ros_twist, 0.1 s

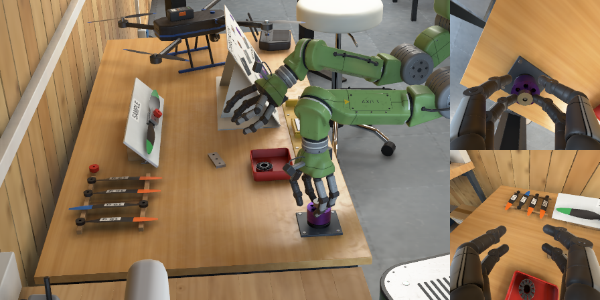R 660 -157 179, 83 9 -55, 11 -99 0, 60, tips 18 -38 147, 18 38 147, -18 38 147, -18 -38 147. L 559 121 67, 0 0 -100, 34 -94 0, 42, tips 19 28 146, 18 -30 147, -18 -19 146, -18 21 146. Base. Camera 1106 1453 994, -22 -85 -48, -96 27 -4

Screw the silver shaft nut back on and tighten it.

right_twist: {linear: {x: 0.000, y: 0.000, z: 0.000}, angular: {x: 0.00, y: 0.00, z: 0.00}}
right_gripper: {position: 0.060}
right_thumb: {thumb_x: 0.000, thumb_y: 0.000, thumb_z: 0.000}
right_index: {index_x: 0.000, index_y: 0.000, index_z: 0.000}
right_middle: {middle_x: 0.000, middle_y: 0.000, middle_z: 0.000}
right_ring: {ring_x: 0.000, ring_y: 0.000, ring_z: 0.000}
left_twist: {linear: {x: 0.000, y: 0.000, z: 0.000}, angular: {x: 0.00, y: 0.00, z: 0.00}}
left_gripper: {position: 0.042}
left_thumb: {thumb_x: 0.000, thumb_y: 0.000, thumb_z: 0.000}
left_index: {index_x: 0.000, index_y: 0.000, index_z: 0.000}
left_middle: {middle_x: 0.000, middle_y: 0.000, middle_z: 0.000}
left_ring: {ring_x: 0.000, ring_y: 0.000, ring_z: 0.000}
cmd_vel: {linear: {x: 0.000, y: 0.000}, angular: {z: 0.00}}
